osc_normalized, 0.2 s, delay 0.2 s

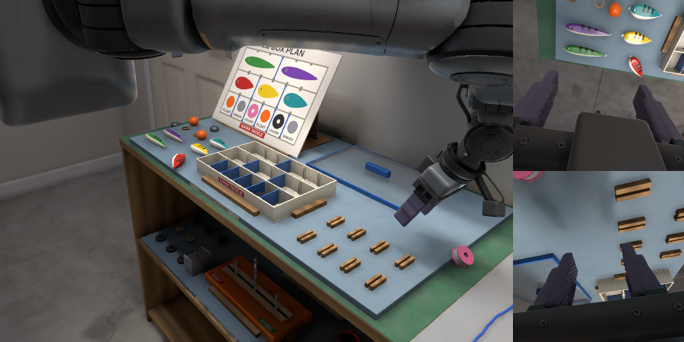R 496 -353 93, 0 46 -89, -100 2 1, 55. L 389 367 288, 0 0 -100, 0 -100 0, 94. Base. Camera -153 -692 510, 56 70 -45, 78 -62 1

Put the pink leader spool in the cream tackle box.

[0.107, -0.251, -0.011, 0.099, -0.001, -0.009, -0.18, 0.000, 0.000, 0.000, 0.000, 0.000, 0.000, -1.00, 0.000, 0.000, 0.000]
